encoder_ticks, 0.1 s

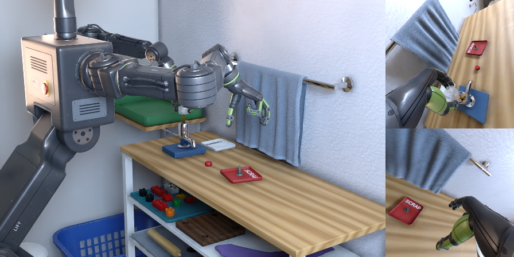R joints 106 82 -99 129 -118 79 -111, 419 -351 223, -1 1 -100, 94 -33 -1, 93, tips 15 -7 124, 24 101 125, 7 101 126, -10 40 66, -22 39 60. L joints 93 40 -98 107 77 -49 23, 487 62 169, 0 1 -100, -65 76 1, 35, tips 15 -20 124, 24 -69 125, 7 -70 125, -10 -42 56, -22 -42 51. Torso joints 377. Base. Camera -691 -1605 681, 57 78 -28, 81 -59 0
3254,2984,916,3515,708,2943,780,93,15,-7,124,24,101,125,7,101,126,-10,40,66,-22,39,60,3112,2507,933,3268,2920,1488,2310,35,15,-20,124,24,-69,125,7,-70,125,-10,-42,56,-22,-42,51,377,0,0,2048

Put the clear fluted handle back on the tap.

3254,2984,916,3515,708,2943,780,92,15,-7,124,24,101,125,7,101,126,-10,40,65,-21,39,60,3096,2506,927,3266,2900,1499,2315,20,16,-37,120,23,-62,124,6,-60,122,-10,-42,56,-21,-41,51,377,0,0,2048
